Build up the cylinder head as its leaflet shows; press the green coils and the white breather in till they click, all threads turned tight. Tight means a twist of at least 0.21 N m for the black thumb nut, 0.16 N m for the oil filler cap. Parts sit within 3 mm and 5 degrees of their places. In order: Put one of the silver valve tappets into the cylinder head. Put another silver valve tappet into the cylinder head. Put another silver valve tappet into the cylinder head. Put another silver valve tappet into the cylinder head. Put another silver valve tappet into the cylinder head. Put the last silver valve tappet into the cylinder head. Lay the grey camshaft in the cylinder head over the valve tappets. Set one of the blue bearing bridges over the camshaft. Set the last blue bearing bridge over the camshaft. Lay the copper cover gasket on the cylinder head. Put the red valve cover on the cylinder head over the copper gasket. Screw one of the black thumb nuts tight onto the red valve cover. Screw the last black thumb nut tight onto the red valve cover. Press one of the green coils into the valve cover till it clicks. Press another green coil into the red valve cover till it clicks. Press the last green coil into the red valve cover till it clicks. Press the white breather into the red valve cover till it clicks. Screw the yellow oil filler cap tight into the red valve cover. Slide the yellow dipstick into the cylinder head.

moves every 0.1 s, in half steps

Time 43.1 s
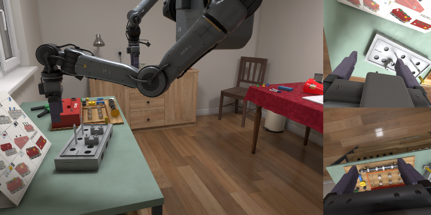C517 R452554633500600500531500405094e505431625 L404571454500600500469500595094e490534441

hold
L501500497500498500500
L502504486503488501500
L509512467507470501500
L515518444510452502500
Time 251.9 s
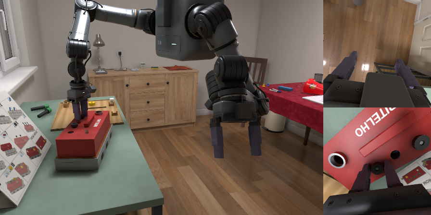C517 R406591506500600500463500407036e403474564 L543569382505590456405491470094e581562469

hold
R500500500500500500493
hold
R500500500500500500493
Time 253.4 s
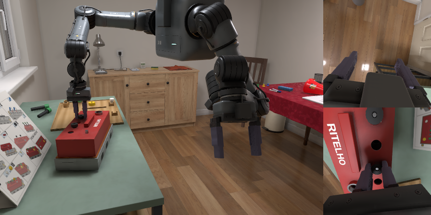C517 R406591506500600500400500491025e401483569 L543569382505590456405491470094e581562469

R500500500500600500500
R499500498500600500500e496520509 Le502500499
R499500498500602500500
R499500498498602501500
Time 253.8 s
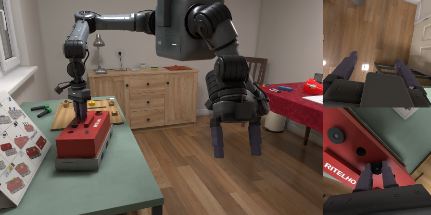C517 R406591506500600500417500555025e400489571 L543569382505590456405491470094e581562468

R498500501498600501500
R498500501500600500500
R498500501500602500500e500518506
R498500501500600500500e500504500
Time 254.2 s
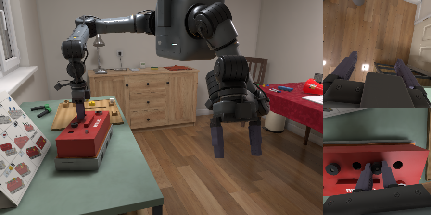C517 R406591506500600500489500599025e400494573 L544569382506589456405491470094e581562468

R498500501500600500500e500496500
R498500501500602500500e500502500
R498500501500600500500e499498498
R498500501500600500500
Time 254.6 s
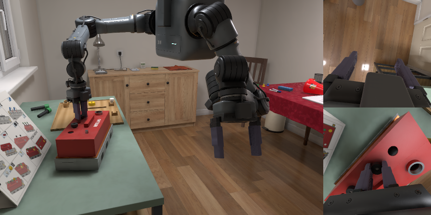C517 R406591506500600500562500578025e400494573 L543569382505590456405491470094e581562468

R498500501500600500500e500502500
R498500501500602500500e500494500
R498500501500602500500e500502500
R499500502500600500500e499498498
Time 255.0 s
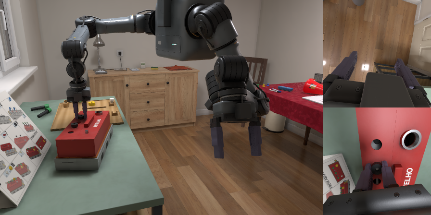C517 R406591506500600500599500512025e400495573 L543569382505590456405491470094e581562469

R499500502500600500500
R501500502500600500500e499496498
R501500502500598500500e499494498
R501500502500580500500
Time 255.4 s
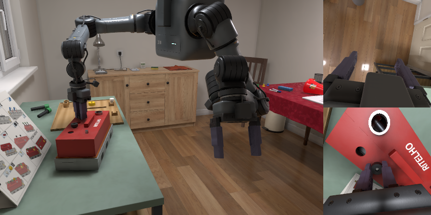C517 R406591506500600500581500441025e400494573 L543569382505590456405491470094e581562469

R500500500500560500500
R500500500500544500504
R500502500500530500500
R498502501500520500504
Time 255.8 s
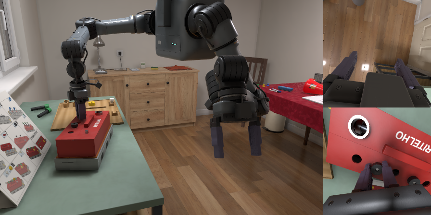C517 R406591506500600500557500418027e400496574 L543569382505589456405491470094e581562469

R500502500500514500500
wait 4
R500500500500502500511
hold
hold
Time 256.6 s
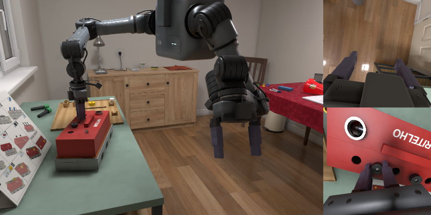C517 R406591506500600500552500415027e400497574 L543569382505590456405491470094e581562469

hold
hold
hold
hold
hold
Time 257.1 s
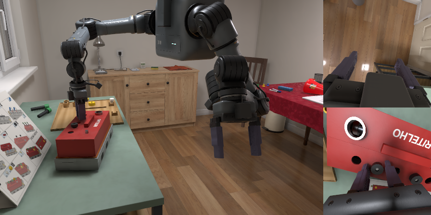C517 R406591506500600500551500414038e400497574 L543569382505590456405491470094e581562469

R500484500e498486501
R500464500e498460499
R498448501e498440499 Le497502503
R500442500e500432500
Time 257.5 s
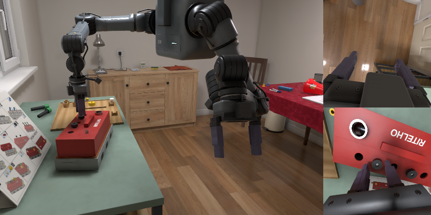C517 R406584506500600500551500414038e399489574 L543569382505589456405491470094e581562469

R502452501e502450499 Le501504498
R500464500
R500484500
hold
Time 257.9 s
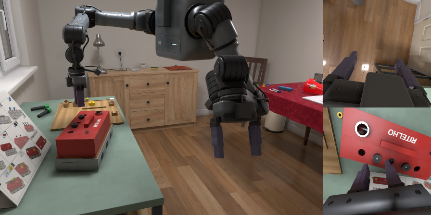C517 R406576506500600500551500414038e400482575 L543569382505590456405491470094e581563469

R500500500
hold
hold
B503493494
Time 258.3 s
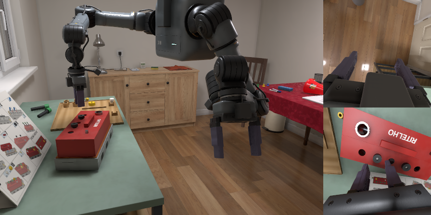C517 R406576506500600500551500414038e400482575 L543569382505590456405491470094e581563469

B509479485
B514465476
B517455469
B519449465
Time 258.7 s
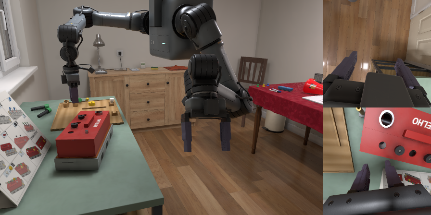C517 R393576523500600500545500411038e391482592 L521569390502590456403491477094e565563474

B519449465
B517455469
B514464475
B509477484
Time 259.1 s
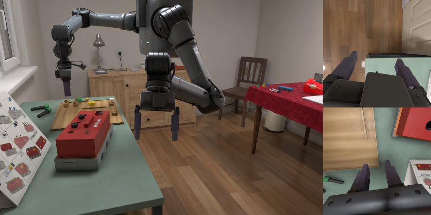C517 R375576551500600500537500407038e380482619 L490569406498590456401491486094e542562485

B504491493
hold
hold
hold
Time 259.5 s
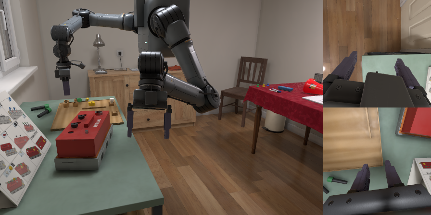C517 R374576553500600500536500407038e379482622 L487569407498589455401491487094e540563486

hold
hold
hold
hold
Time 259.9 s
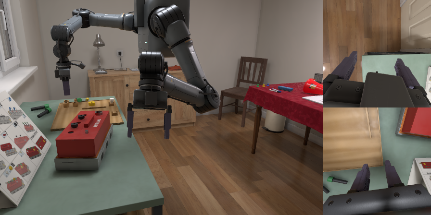C517 R374576554500600500536500407038e380482622 L487569407498590455401491487094e540563486

R476510525497492504500
R455520550497484508500
R443524562494476512500
R441526561492472515504
